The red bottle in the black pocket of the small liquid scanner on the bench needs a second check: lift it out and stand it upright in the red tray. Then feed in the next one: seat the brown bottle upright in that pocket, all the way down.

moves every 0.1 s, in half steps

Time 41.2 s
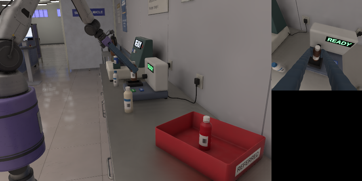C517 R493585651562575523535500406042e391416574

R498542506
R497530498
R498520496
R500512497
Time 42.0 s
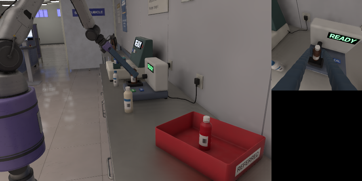C517 R492592651562575524536500407058e394420579

R500498500500500500540
R498496499500500500528
hold
hold
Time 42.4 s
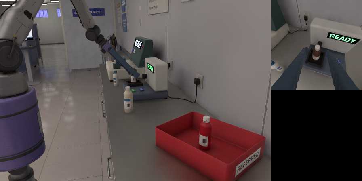C517 R493592651562575524536500407099e394421579

R498494499
R489482494
R476468489
R459450484
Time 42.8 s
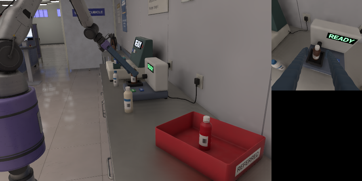C517 R489588649562575524536500407099e392418577

R447436480
R443426476
R439424474
R441428475
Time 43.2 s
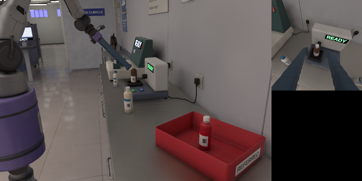C517 R477572645562574525536501407099e380407566

R449434478
R461450482
R474468488
R486484495
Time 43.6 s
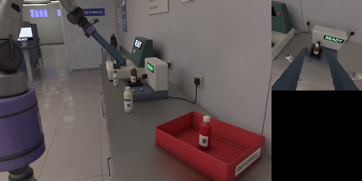C517 R469563642562575524536501407099e371401557

hold
hold
hold
hold
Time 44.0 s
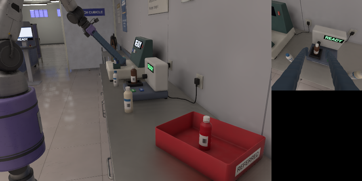C517 R469563642562575524536500407099e371400556

hold
hold
R500496500
hold
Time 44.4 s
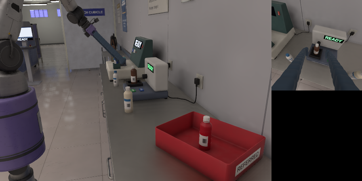C517 R469563642562575524536500407099e371400556

hold
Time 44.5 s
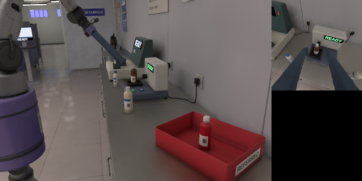C517 R469563642562575524536500407099e371400556

hold
R500498500
done
